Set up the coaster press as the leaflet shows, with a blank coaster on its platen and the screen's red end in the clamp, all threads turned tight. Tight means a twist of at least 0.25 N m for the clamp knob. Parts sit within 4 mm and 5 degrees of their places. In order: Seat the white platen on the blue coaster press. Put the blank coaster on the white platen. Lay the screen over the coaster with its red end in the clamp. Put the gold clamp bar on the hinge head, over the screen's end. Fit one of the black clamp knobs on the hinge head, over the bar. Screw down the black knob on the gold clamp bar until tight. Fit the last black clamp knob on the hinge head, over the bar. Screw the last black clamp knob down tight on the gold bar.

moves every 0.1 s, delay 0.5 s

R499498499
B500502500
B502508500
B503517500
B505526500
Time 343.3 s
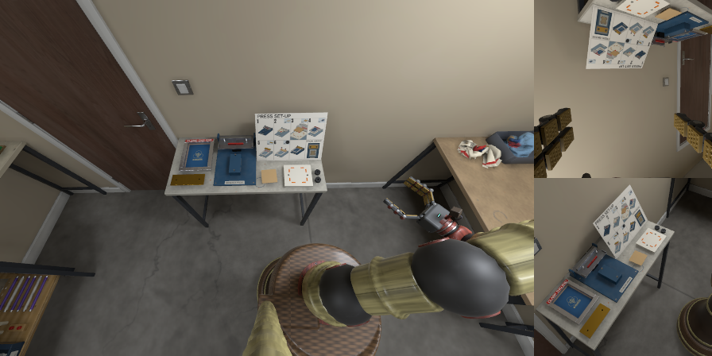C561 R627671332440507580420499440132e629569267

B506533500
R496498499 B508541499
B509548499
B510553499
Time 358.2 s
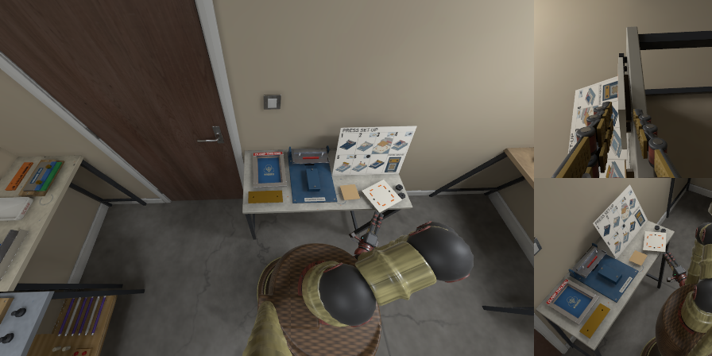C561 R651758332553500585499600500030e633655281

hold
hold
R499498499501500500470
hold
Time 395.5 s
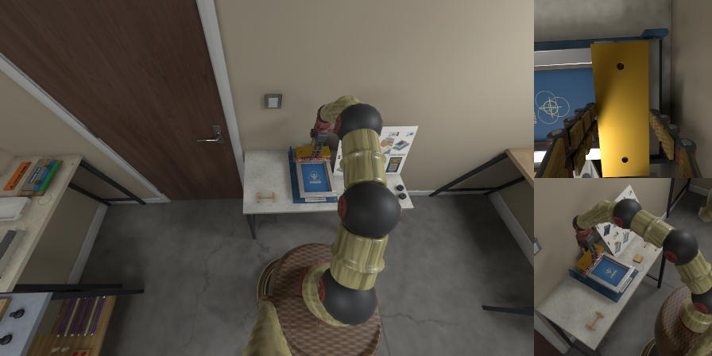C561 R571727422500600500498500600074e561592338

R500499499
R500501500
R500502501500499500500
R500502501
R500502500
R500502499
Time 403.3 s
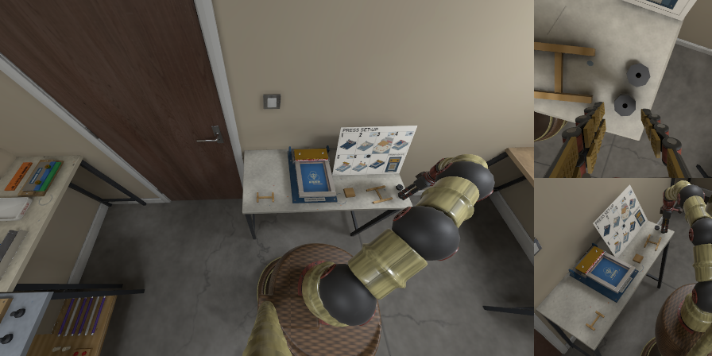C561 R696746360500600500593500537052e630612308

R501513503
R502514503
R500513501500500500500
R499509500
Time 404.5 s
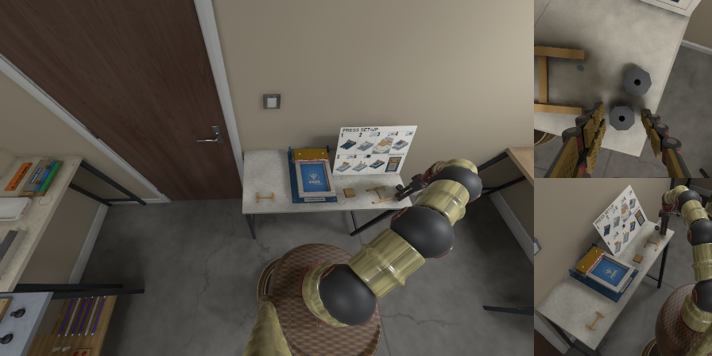C561 R697754362500600500593500536052e631620310

R499498499500500500460
R499498499500500500460
R499498499500500500465
hold
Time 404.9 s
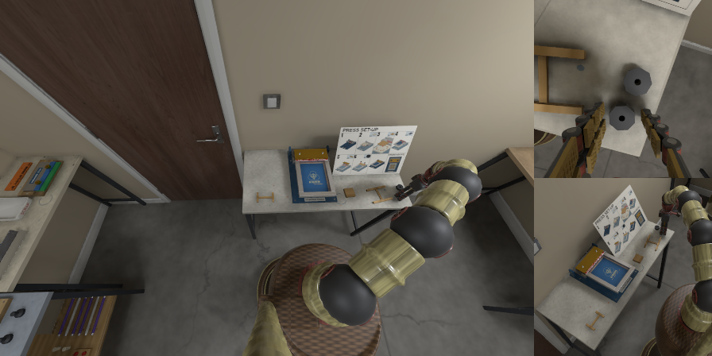C561 R697754362500600500593500536052e631621310

hold
hold
hold
R498490497
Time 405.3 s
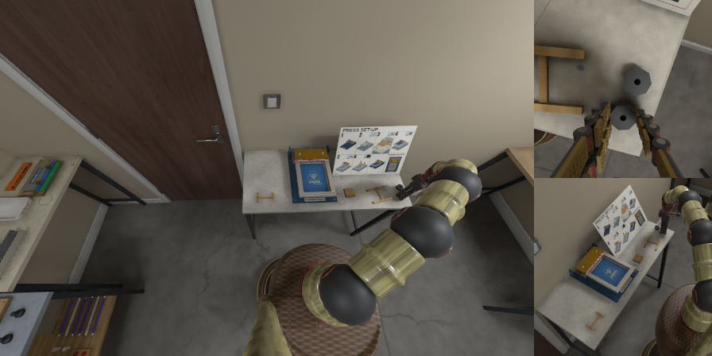C561 R697754362500600500593500536035e631621310

R495481495500498500500
R483473496500490499500
R467472498500482500500
R456475505500478500500
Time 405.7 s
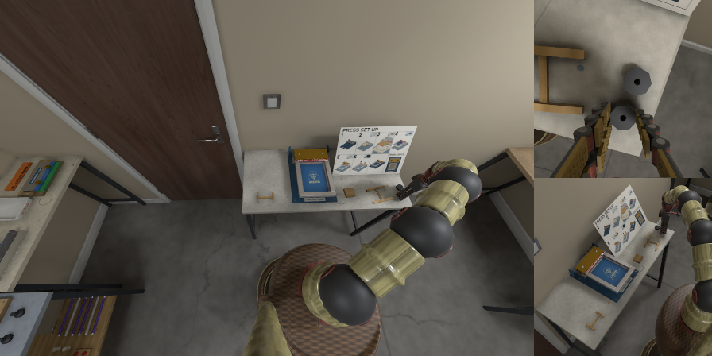C561 R697754362499600500593500536034e631621310

R451480511500476500500
R450484515499476501500
R450485516499477501500
R450486517500478501500
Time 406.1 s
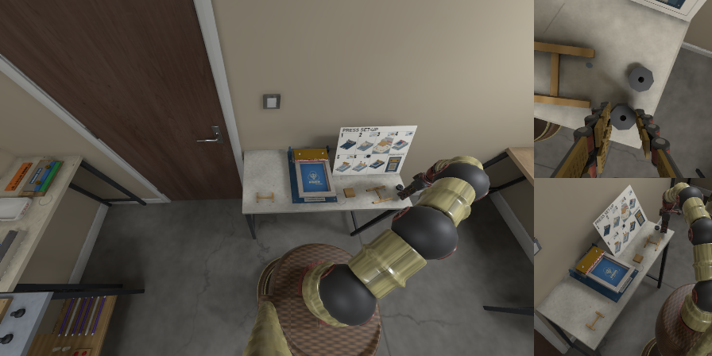C561 R694748361500600500591500542034e628613309

R450486518500478501500
R450486518500478500500
R450487519500478500500
R450489519500479501500
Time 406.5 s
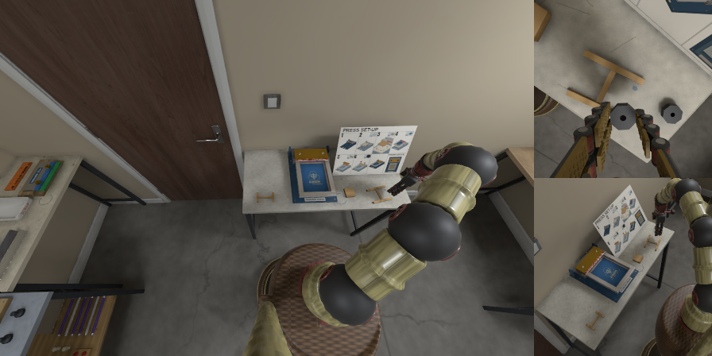C561 R675740366501600500571499570034e619598312

R451488520500479501500
R451488521500479501500
R450489521500479501500
R450490521500479500500
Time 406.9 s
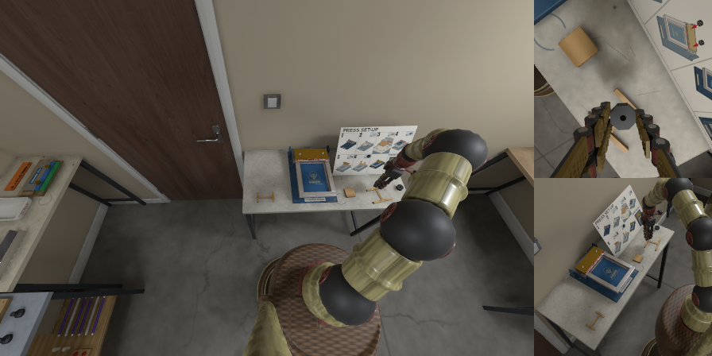C561 R653734373501600500544500590034e606589316

R450490521501479500500
R451489522501479501500
R451490521500480501500
R451491521500480501500
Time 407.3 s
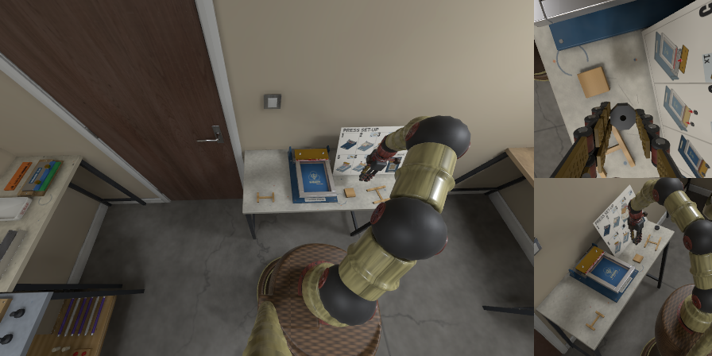C561 R633730383500600500513500599034e595584320

R451491523500479500500
R452491523501478500500
R451492523501478501500
R451493522500478501500
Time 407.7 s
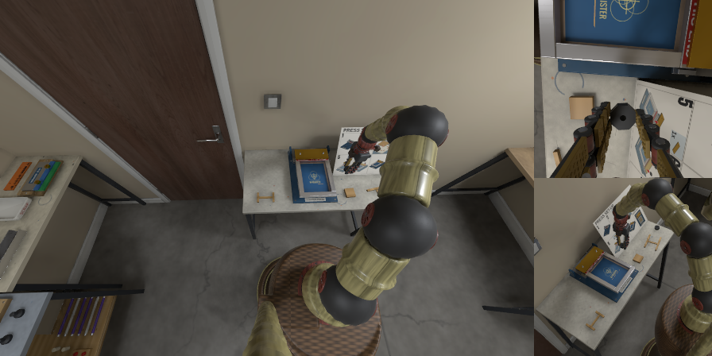C561 R612726392501600500481500598034e583581324

R452493523500478500500
R453494524501478500500
R453496523501477501500
R457500521500477501500
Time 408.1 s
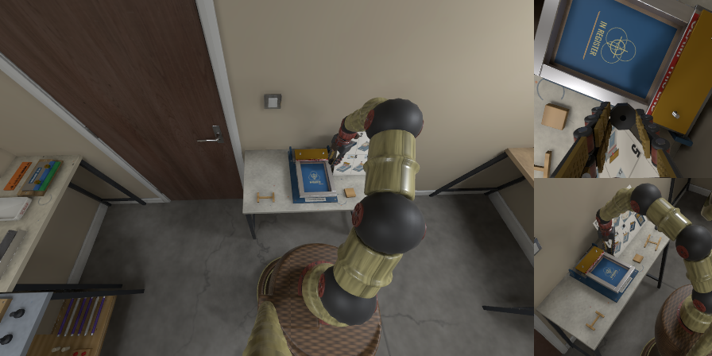C561 R591723402501600500451501587034e571580328

R463503519500478501500
R475507512501484501500
R487508506501491501500
R496505501501496501500
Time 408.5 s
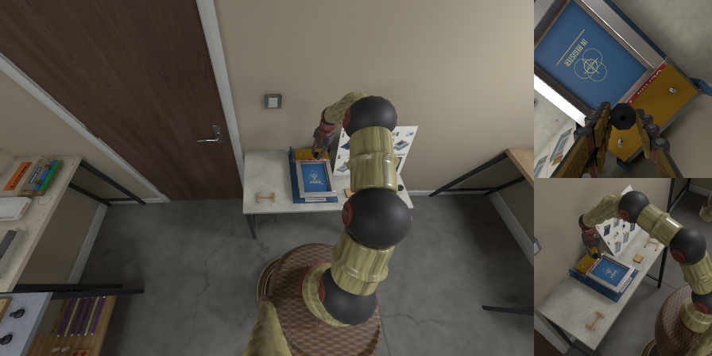C561 R570721413501600500425501566034e560582333

hold
hold
R501498498
hold
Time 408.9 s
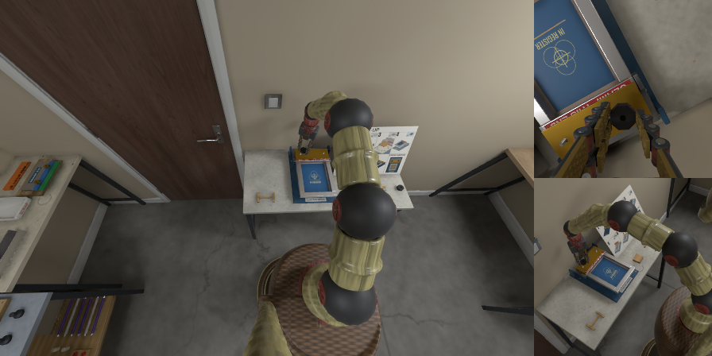C561 R554723421501600500408501540034e552588337

R502499499
R503499499
R503499498
hold
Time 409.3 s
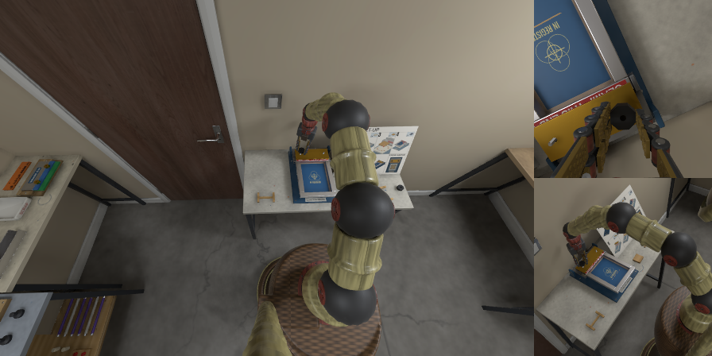C561 R553725422500600501407500536034e552589338

hold
hold
R501499499
R500500500500500499500
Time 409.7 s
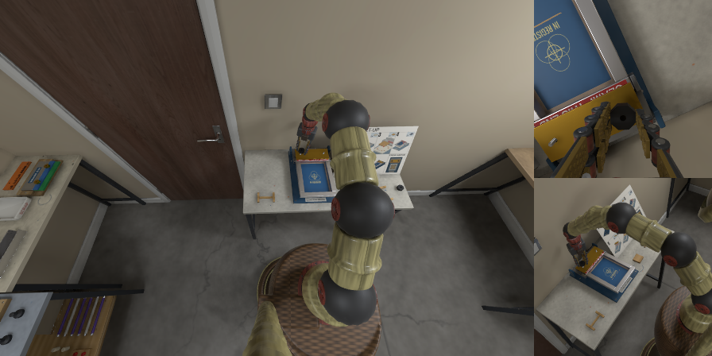C561 R553725422500600500407500536034e552589338

R500502501
R500503501
R500503500
R500503499500500500500
R501503498
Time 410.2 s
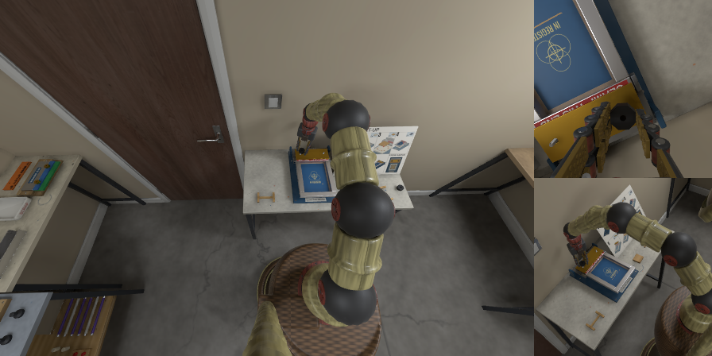C561 R553725422500600500407500536034e552589338

R501503498
R501502499
R501503499
R501502498
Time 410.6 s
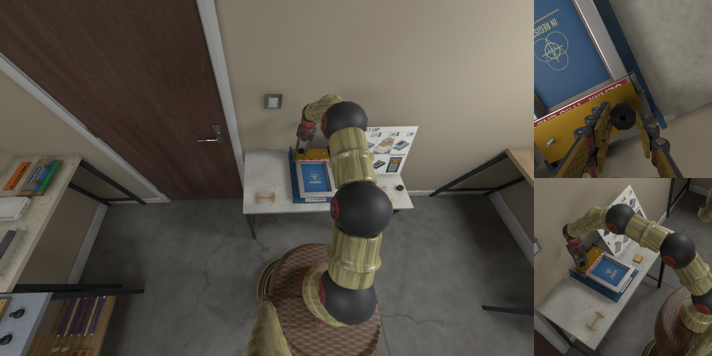C561 R553727422501600500407501536034e551591339

R501498499
hold
hold
hold
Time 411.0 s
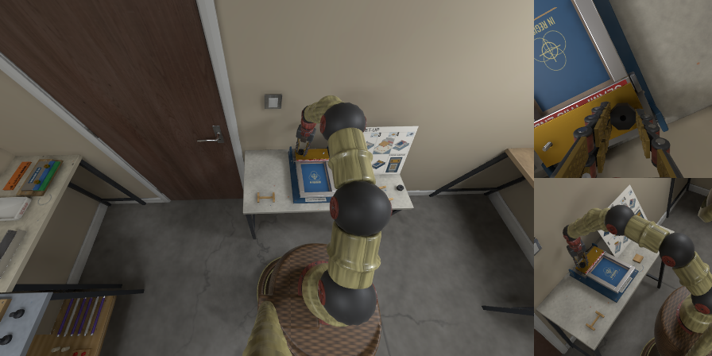C561 R553729423501600500407501536034e551593340

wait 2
R501498498500513500500
R501498498500529500500
R500499498500542500500
R500499498499550500500
R500499498499554501500
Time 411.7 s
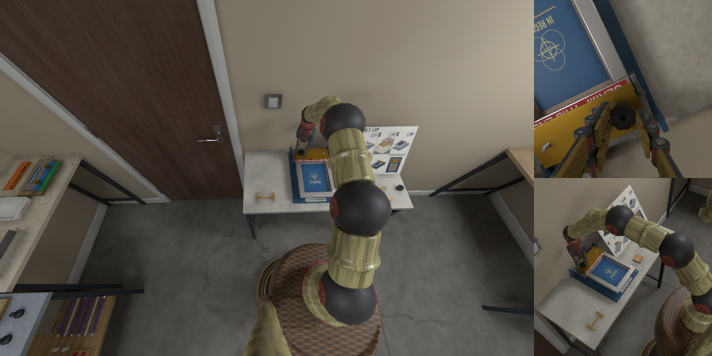C561 R553730423501600500407501536034e551593340

R499499498500555501500
R499499499499556500500
R499499499499556501500
R498499499500555501500
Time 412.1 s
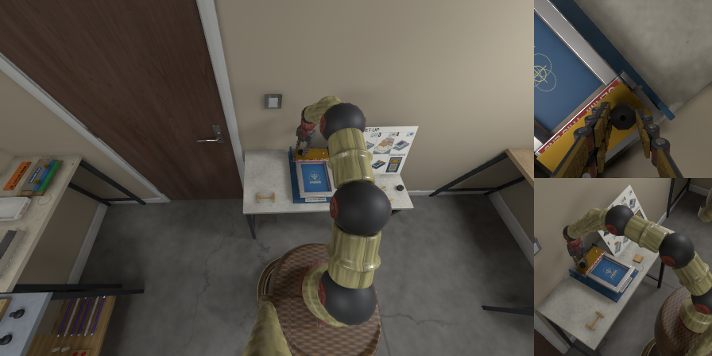C561 R553730422501600500427501568034e551593340

R498499500500555501500
R498499500500556501500
R498499501500556501500
R498499501500555501500
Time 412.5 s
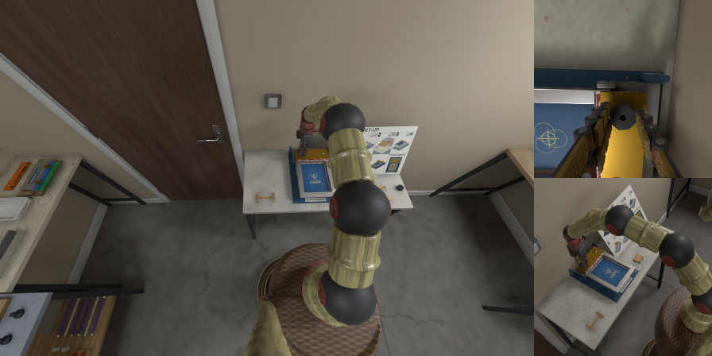C561 R553730423501600499500501600034e551593340

R499499501501555501500
R499499502501556501500
R499499502501556501500
R499499502501555501500
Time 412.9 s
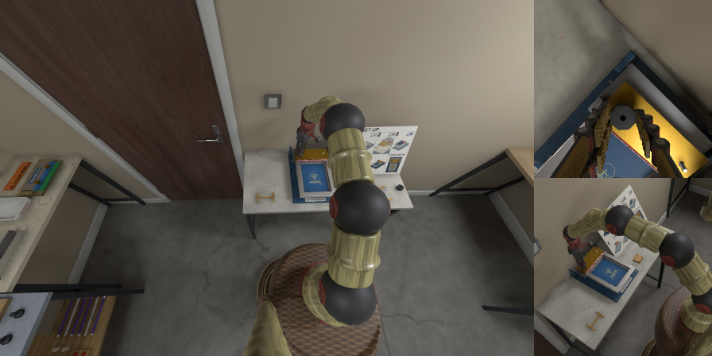C561 R553730423501600499574500567034e551593341

R500499502501555501500
R500499502501556501500
R501499502501556501500
R501499502501555500500
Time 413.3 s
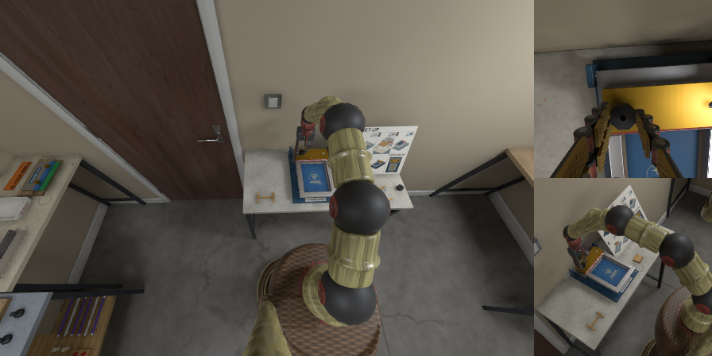C561 R553730423500600499600500490034e551594341

R501499502501555500500
R502499501501556500500
R502499501501556500500
R502499501501555500500
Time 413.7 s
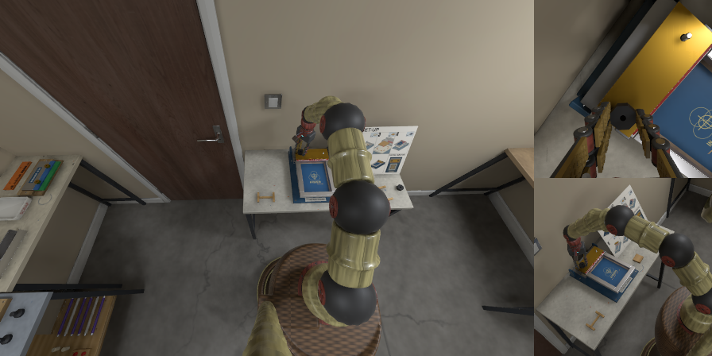C561 R553730423500600499560500420034e551593342

R502499500501554500500
R502499500501547500500
R502499500500538500513
R502499499500528500500
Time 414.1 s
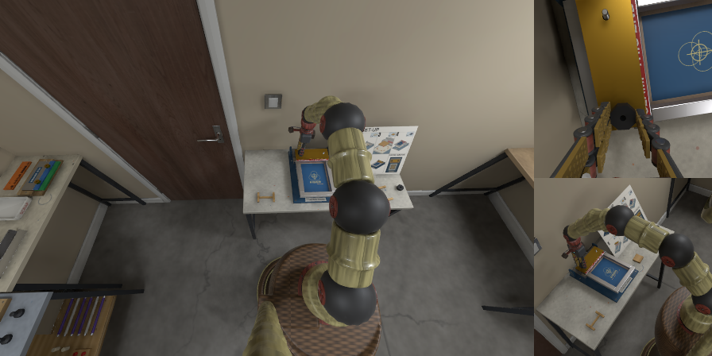C561 R553730423500600500481500402034e552593342

R502499499501517500500
R502499499501496500500
R502499500500476500500
R501498500500459500500
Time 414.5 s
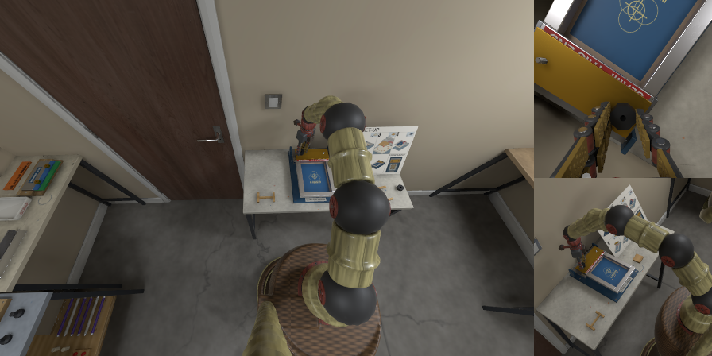C561 R553730423500600500417500444034e552593341

R500497499501450500500
R500497498501446500500
R500497499501445500500
R501498499500445500500
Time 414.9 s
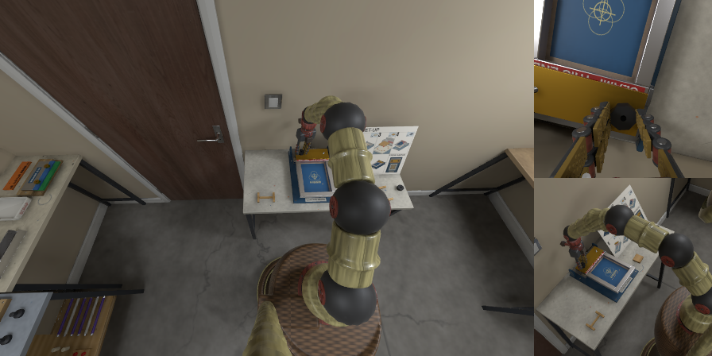C561 R553730423500600500407500464039e552593341

R501499499500446499500
R501499499501446500500
R500498499500445500500
R501497498500445500500
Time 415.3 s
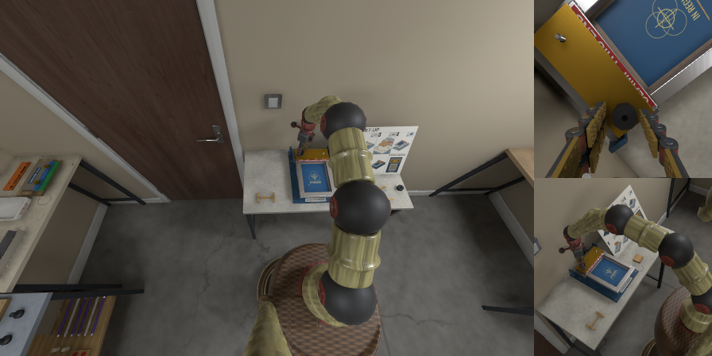C561 R553730423500600501452501412047e552593340

R500498498500445500500
R501498498501446500500
R501498498501446500500
R501498498500445500500
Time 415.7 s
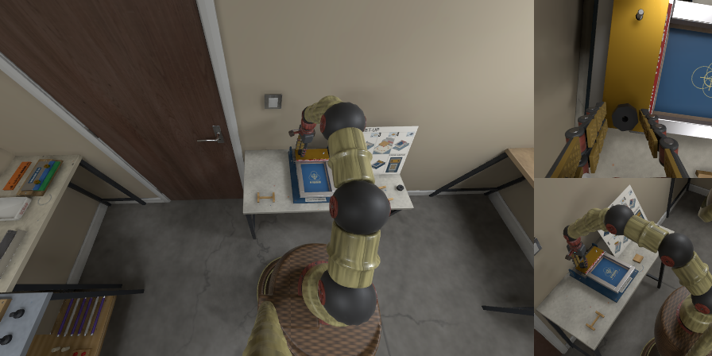C561 R553730423500600501532501405047e552593340

R500498499500445500500
R500498499500446500500
R501498499501446500500
R502498498501445500500
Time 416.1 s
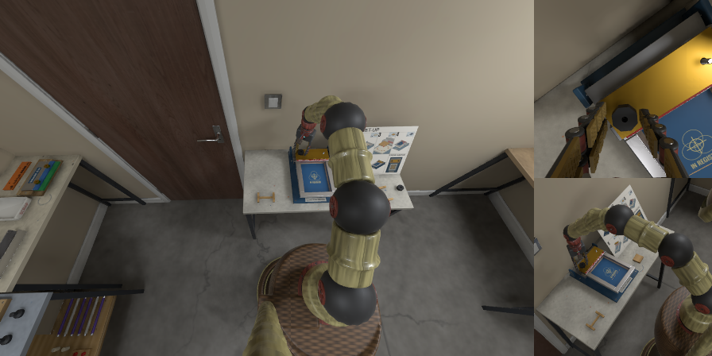C561 R553730423499600500591501459047e552593341

R502498498501445500500
R501498498501445499500
R501498499500446499500
R501498499500446500500
